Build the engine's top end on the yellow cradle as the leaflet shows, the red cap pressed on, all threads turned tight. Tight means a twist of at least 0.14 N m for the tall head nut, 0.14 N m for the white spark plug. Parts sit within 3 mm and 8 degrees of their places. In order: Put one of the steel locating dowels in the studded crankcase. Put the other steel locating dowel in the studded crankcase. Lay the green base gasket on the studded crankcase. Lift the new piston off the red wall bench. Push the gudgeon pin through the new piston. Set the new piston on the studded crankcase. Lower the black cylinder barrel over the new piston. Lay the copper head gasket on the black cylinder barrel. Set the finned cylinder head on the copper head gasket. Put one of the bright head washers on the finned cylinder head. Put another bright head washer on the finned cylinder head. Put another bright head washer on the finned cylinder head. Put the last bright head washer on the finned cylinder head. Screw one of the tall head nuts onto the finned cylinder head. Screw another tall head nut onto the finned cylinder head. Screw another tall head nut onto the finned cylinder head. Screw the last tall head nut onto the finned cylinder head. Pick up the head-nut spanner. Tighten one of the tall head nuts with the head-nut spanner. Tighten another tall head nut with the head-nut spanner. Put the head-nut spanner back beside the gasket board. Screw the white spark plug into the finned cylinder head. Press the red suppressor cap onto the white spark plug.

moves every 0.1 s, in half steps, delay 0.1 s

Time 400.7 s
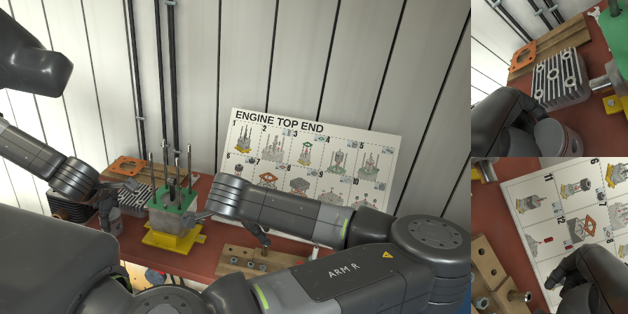C531 R526636394550587499502500600015t515525624i516568625m507543574r490540566l479539560e566582327 L432648415500600502506502400035t516488625i515422626m506455562r490457556l478458551e360577408

Lt500507500i500491500m500501506r500501502l501503503
Lt500505500m500501508r500502506l500501504
Lt500502500m500501507r500501504l501501503
L499498498500502500500m500500506r500501507l501500505
L499494498501514497500
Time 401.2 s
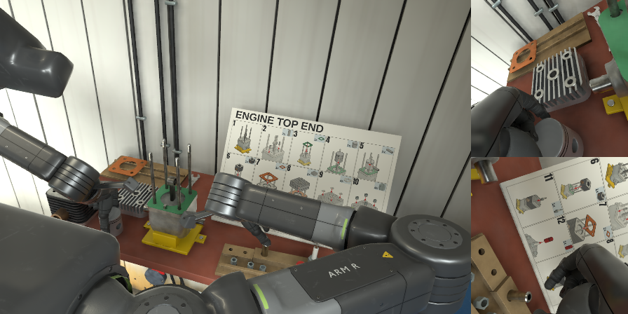C531 R526636394550587499502500600015t515525624i516568625m507543574r490540566l479539560e566582327 L432648415500600502505502400044t516494625i515413626m506457572r490459562l479461555e360577408

L497488497502526495500l500500504
L495486498504532492500m500500501r500500502e451488481
L495486498506534492500
L497484497506534492500
L497488497504530494500
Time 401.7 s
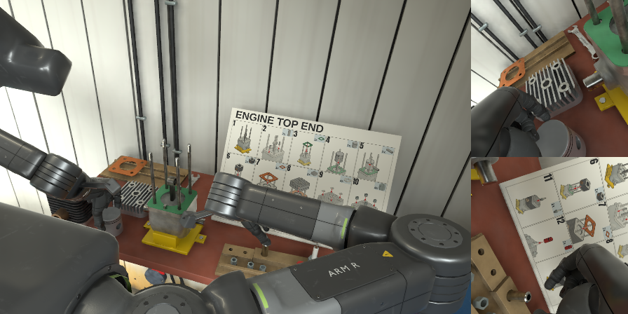C531 R525636394550587499502500600015t515525624i516568625m507543574r490540566l479539560e566582327 L432645414506600505478506403044t516494625i515413626m506457574r490459566l478461559e349576403

L497490499503520497500
L499496498
hold
hold
hold
hold
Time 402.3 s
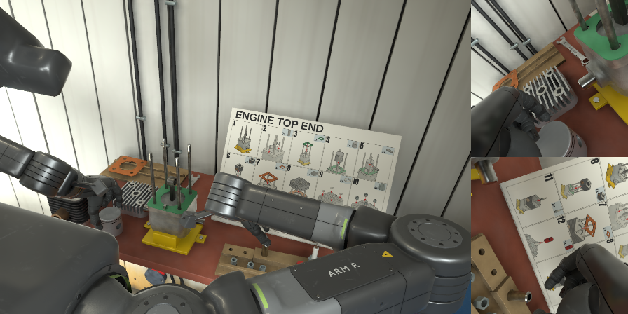C531 R525636394550587499502500600015t515525624i516568625m507543574r490540566l479539560e566582327 L432644414508600505470508405044t516494625i515413626m506457574r490459566l478461559e345576401

hold
L499500498
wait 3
L499498498500498500500
Lt500499500i500502500
L499498498500498500500t500497500i500504500
hold
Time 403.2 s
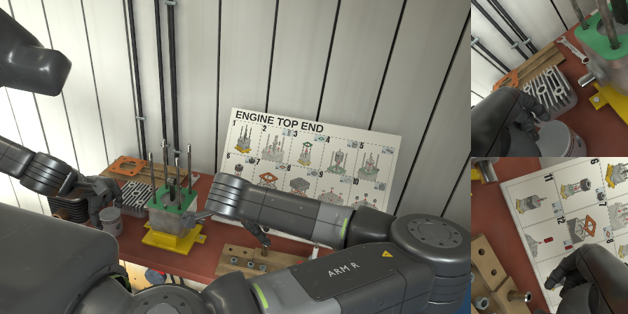C531 R525636394550587499502500600015t515525624i516568625m507543574r490540566l479539560e566582327 L432645414508600505471507405044t516494625i515413626m506457574r490459566l478461559e345576401

Lt500497500i500504500
Lt500497500i500504500
Li500504500
Lt500497500i500505500
Lt500497500i500505500
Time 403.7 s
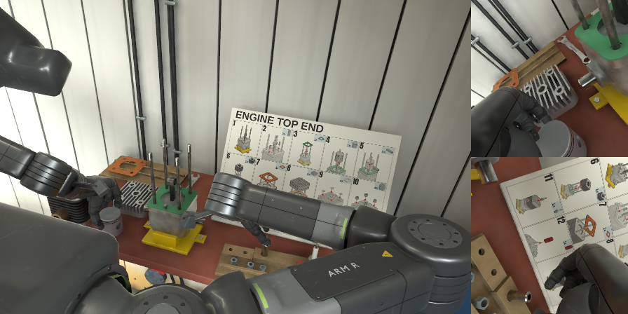C531 R525636394550587499502500600015t515525624i516568625m507543574r490540566l479539560e566582327 L432645414508600505471507405037t515490625i515420626m506457574r490459566l478461559e345576402

Lt500496500i500502500
Lt500496500i500499500
Lt500500499i500503500
Lt500496499i501508499m500500499r500500499l501500499
Lt500491499i501514498m500500497r500500497l501500497
Lt500487499i501514498
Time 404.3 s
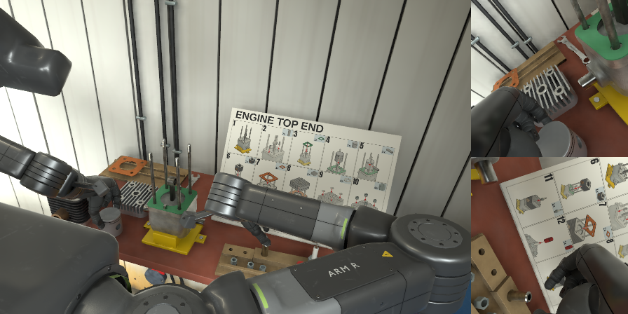C531 R525636394550587499502500600015t515525624i516568625m507543574r490540566l479539560e566582327 L432645414508600505471507405032t515487624i515425626m506457574r490459566l479461559e345576402

Lt501486499i501512498m500500497r500500497
Lt501485498i501513497m500500497r500500497l501500498
Lm500500497l501499498
L499496498m500500497r500500497l500499498
L499490498i502514498m500500497r500500497l500500498
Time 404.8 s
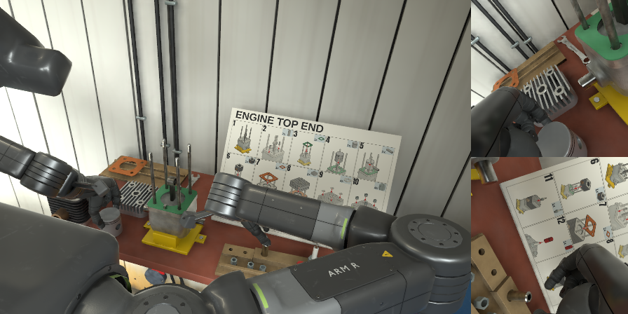C531 R525636394550587499502500600015t515525624i516568625m507543574r490540566l479539560e566582327 L432645414508600505471507405030t515486624i515425625m506456569r490460561l479460555e345576402

L499480498
L499470498m500500497r500499497l500499498
L499466498
L500466500e494476496
L499478498m500499498r500499499l500499499
